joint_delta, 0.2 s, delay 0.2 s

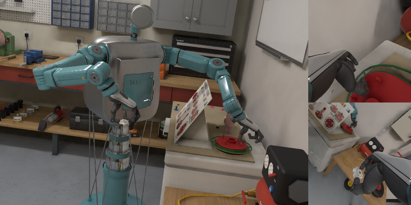R joints 59 71 -41 98 100 -74 -33, 471 -357 227, 0 0 -100, 59 81 0, 19, tips 17 22 106, 17 69 108, 7 43 68. L joints 90 36 -116 72 46 -61 104, 627 345 47, 8 5 -100, -73 -68 -9, 30, tips 16 -16 107, 16 -79 108, 6 -43 74. Torso joints 353. Base. Camera 1366 -1091 682, -68 67 -29, 67 73 10

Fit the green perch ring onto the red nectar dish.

R502500501501500498502498t500501499i501498499m500500500 L564586485582519506450500t500500500i500500500m500500500 T498 B500500500
